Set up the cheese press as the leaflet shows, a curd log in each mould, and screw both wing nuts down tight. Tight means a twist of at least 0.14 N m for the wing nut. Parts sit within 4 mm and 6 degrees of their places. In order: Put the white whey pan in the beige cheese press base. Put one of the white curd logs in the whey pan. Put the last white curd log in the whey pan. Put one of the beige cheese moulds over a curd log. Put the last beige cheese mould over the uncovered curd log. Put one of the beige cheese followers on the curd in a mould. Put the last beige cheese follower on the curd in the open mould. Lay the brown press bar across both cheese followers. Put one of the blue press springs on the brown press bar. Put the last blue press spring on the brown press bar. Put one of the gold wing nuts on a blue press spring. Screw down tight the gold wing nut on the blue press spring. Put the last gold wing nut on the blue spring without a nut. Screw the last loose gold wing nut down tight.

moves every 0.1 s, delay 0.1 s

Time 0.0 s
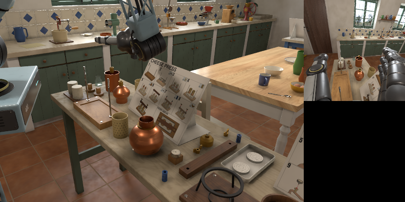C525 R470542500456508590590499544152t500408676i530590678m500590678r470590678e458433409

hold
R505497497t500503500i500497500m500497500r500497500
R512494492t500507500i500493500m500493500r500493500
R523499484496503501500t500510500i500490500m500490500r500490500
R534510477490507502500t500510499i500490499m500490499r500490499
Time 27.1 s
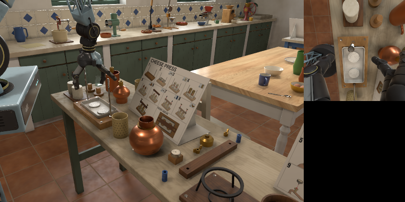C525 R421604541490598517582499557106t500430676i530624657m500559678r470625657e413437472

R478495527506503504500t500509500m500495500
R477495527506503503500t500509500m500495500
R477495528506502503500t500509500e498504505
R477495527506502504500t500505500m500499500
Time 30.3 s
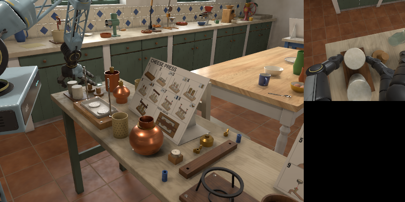C525 R383625585477583551591500541060t500457676i530624657m500540678r470625657e438474494

Rt500505500m500495500
Rt500505500m500500501
Rt500502499i500500501m500496499r500499501
R500498500t500506499i500496504m500488498r500496503
R500489500t500510498i500493506m500481496r500493506
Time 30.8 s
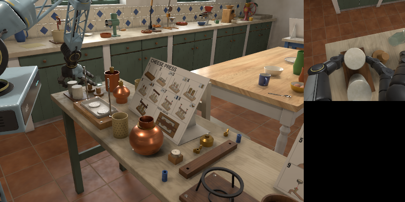C525 R383625585477583551591500541056t500460676i530625657m500539678r470624657e438474494

R500476500t500511498i500493506m500481496r500493506
R500461499t500513497i500492506m500481495r500492506
R501451499t500514497i500492506r500492506
R502445498i500492506r500492506
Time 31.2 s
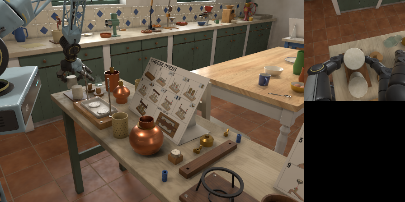C525 R383611585477583551591500541053t500460676i530614665m500537678r470614666e432461488

R504444495i500492505r500492505
R509446488i500492505r500492505
R515449482i500492505r500494504
R520454475i500492504r500493504
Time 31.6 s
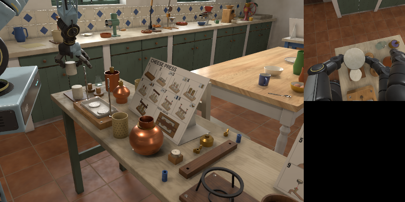C525 R387588580477583551591500541053t500460676i530605672m500537678r470605672e423442474

R525460469500501500500
R528468464500502500500i500496502r500498501
R531473461i500495502r500498501
R531476461499501500500
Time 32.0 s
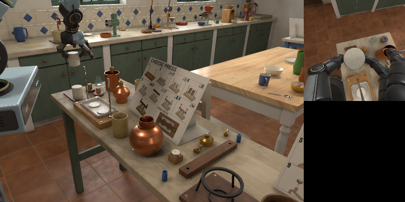C525 R398574566478583552592500539053t500460676i530598675m500537678r470601674e426430455

R531477461499501500500e501479457
R529478462500501500500e498481457
R529478463500502501500e497483458
R529480463
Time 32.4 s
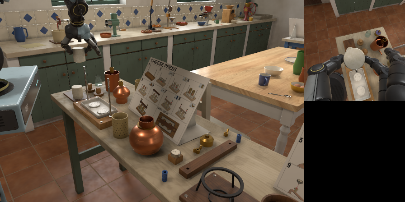C525 R411564550480583553593500536053t500460676i530595676m500537678r470599675e426422436

R528483464499501500500
R528491465
R527506467500501500500
R524520470500502501500
